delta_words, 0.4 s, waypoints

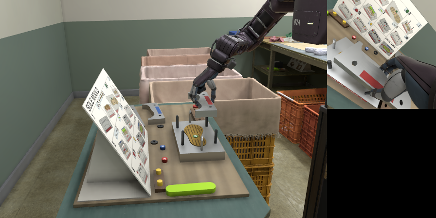R 138 336 1012, 13 99 2, -99 13 -5, 40, tips 14 14 104, 21 68 105, 4 64 105, -8 36 47, -19 35 42. Base. Camera 483, -1 34 94, 100 2 0

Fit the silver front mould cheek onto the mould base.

R right 9 down 12 near 47 ccw 1 close 15t504540484i498477495m501480493r500499501l500500500
